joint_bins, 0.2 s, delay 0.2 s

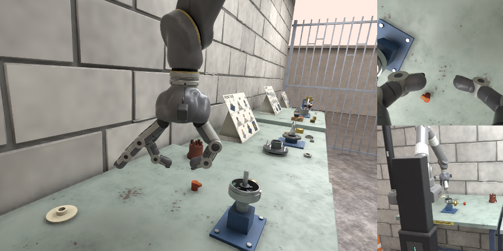R joints -22 32 -24 118 11 40 -54, 527 12 145, -1 -1 -100, 89 45 -1, 38, tips 0 -32 158, 30 124 157, 0 30 160, -30 125 157. Torso joints 880. Base. Camera 297 406 345, 47 -85 -23, -87 -49 6

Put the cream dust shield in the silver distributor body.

134 147 141 96 115 140 102 64 128 128 128 128 128 128 128 128 128 128 128 128 128 128 128 128
